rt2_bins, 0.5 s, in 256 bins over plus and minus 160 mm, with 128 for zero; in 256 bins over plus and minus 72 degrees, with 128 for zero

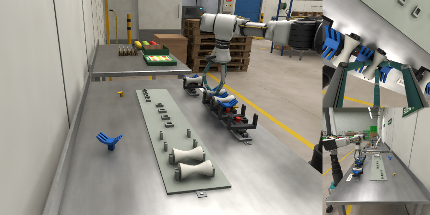R 320 -405 83, -5 -14 -99, -37 -92 15, 23, tips 0 -22 199, 12 10 198, -13 10 198. Base. Camera 1128 384 438, -52 -77 -37, -84 55 2

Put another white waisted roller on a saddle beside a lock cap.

0 128 128 163 137 124 128 199 128 127 128 130 129 128 126 129 129 128 128 128
